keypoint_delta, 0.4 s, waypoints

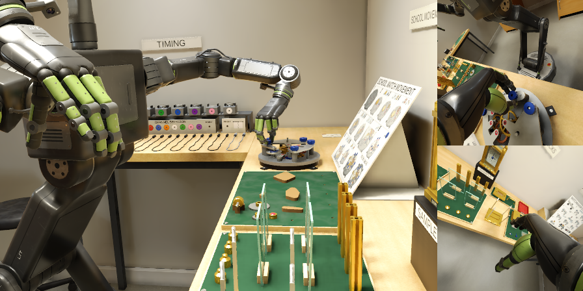R -177 90 472, 0 100 0, 93 0 -36, 96, tips 15 -12 123, 21 106 124, 4 106 125, -13 107 122, -28 104 102. L 146 276 1313, 0 100 0, 75 0 67, 19, tips 14 -29 124, 24 -63 125, 6 -63 125, -10 -42 56, -22 -42 51. Base. Camera 344, -1 21 98, 100 5 0

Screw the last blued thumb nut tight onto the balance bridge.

R499500500500499501500500501 L499500500474500518526500483t500501500i500497500m500499499r500500500l501501501 B500500500
